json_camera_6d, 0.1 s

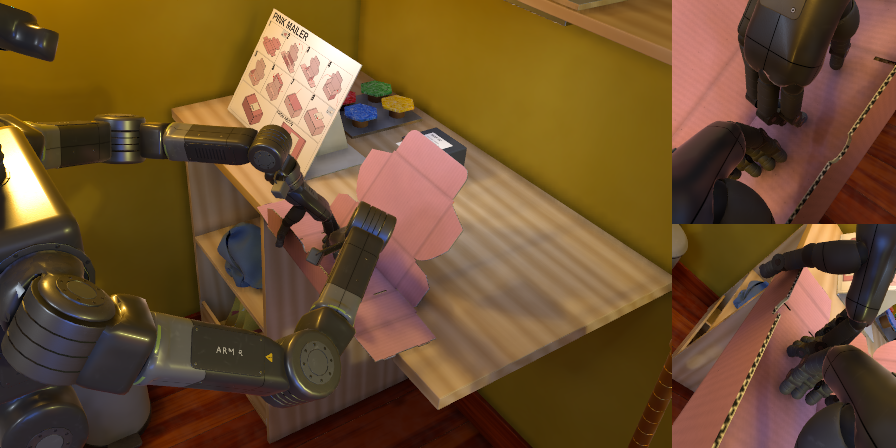R 29 95 1379, 16 73 67, -44 -55 71, 61, tips 12 11 124, 19 85 125, 4 89 125, -12 90 122, -28 92 108. L -64 42 1429, -23 82 52, -97 -13 -22, 81, tips 15 2 124, 21 -94 125, 4 -94 125, -12 -95 121, -28 -96 107. Base. Camera 1797, 4 -81 -58
{"right": {"position": [0.029, 0.095, 1.379], "rotation": [-0.882, 0.409, -0.232, -0.443, -0.553, 0.706], "gripper": 0.061, "thumb": [0.012, 0.011, 0.124], "index": [0.019, 0.085, 0.125], "middle": [0.004, 0.089, 0.125], "ring": [-0.012, 0.090, 0.122], "little": [-0.028, 0.092, 0.108]}, "left": {"position": [-0.064, 0.042, 1.429], "rotation": [0.112, 0.553, -0.825, -0.967, -0.131, -0.218], "gripper": 0.081, "thumb": [0.015, 0.002, 0.124], "index": [0.021, -0.094, 0.125], "middle": [0.004, -0.094, 0.125], "ring": [-0.012, -0.095, 0.121], "little": [-0.028, -0.096, 0.107]}, "base": [0.000, 0.000, 0.000]}

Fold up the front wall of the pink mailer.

{"right": {"position": [0.029, 0.113, 1.386], "rotation": [-0.882, 0.401, -0.247, -0.447, -0.548, 0.707], "gripper": 0.068, "thumb": [0.015, 0.006, 0.125], "index": [0.021, 0.089, 0.126], "middle": [0.004, 0.089, 0.125], "ring": [-0.012, 0.090, 0.122], "little": [-0.028, 0.092, 0.108]}, "left": {"position": [-0.062, 0.043, 1.432], "rotation": [0.112, 0.555, -0.825, -0.968, -0.128, -0.217], "gripper": 0.080, "thumb": [0.015, 0.001, 0.124], "index": [0.021, -0.094, 0.125], "middle": [0.004, -0.095, 0.125], "ring": [-0.013, -0.095, 0.121], "little": [-0.028, -0.096, 0.107]}, "base": [0.000, 0.000, 0.000]}
